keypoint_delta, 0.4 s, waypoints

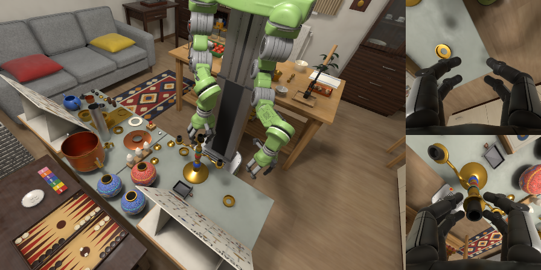R 48 612 559, -1 100 1, -96 -1 -26, 33, tips 19 -24 146, 18 25 146, -18 25 147, -18 -25 146. L 314 700 463, 0 100 0, 91 0 40, 42, tips 18 29 146, 18 -29 147, -18 -29 147, -18 29 147. Base. Camera 883, 7 72 69, 100 -10 0

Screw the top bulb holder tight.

R500500500475499492525499507t500512497i500483496m500483495r500517496 L500500500504500502496500498t500500500i500500500m500500500r500500500 B500500500
